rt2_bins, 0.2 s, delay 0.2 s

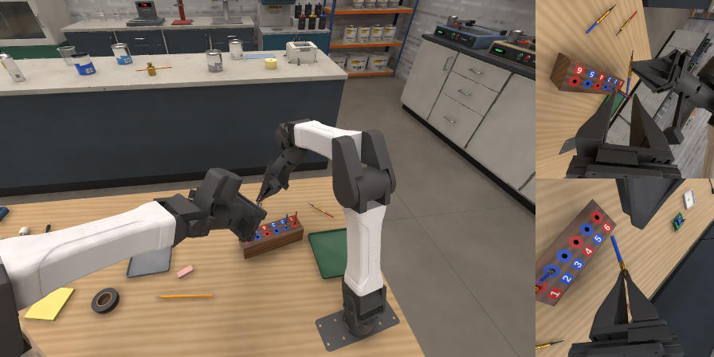R 414 -159 974, 8 58 -81, 48 69 54, 5. L 357 -109 1014, 36 -67 -65, 32 -57 76, 29. Camera -80 -26 1503, 72 -23 -66, -31 -95 0

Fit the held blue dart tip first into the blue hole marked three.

0 128 128 128 128 128 128 254 133 121 124 128 128 128 157
